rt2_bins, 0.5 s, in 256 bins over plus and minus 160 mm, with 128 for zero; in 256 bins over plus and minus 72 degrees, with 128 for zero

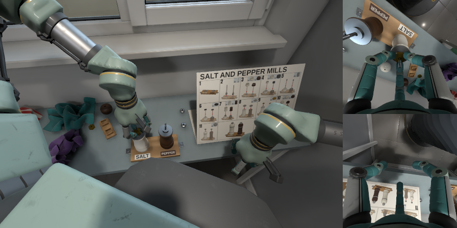R 365 -122 88, 0 0 -100, -15 99 0, 63, tips 0 -40 147, 34 20 147, -34 20 146. L 321 249 142, 0 0 -100, -100 -1 0, 20, tips 0 18 147, 16 -9 147, -15 -9 146. Base. Head 21 52. Camera 95 28 611, 57 22 -79, 37 -93 0

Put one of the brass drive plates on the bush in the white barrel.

0 128 128 128 128 128 128 142 128 128 128 128 128 128 128 128 128 128 128 131 128 128 128 214 128 137 131 139 122 132 118 122 132 128 128 128 128 128
